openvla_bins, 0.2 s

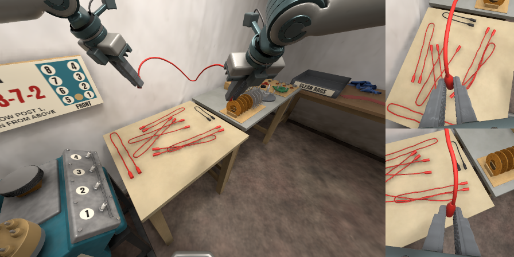R 136 -113 459, -9 29 95, 99 -10 13, 14. L -202 -168 478, 23 35 91, 90 29 -34, 14. Base. Head 0 40. Camera 575, 0 -76 -65

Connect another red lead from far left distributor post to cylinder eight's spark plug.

151 103 121 144 113 120 0 126 123 115 148 126 116 0 128 128 128 128 128
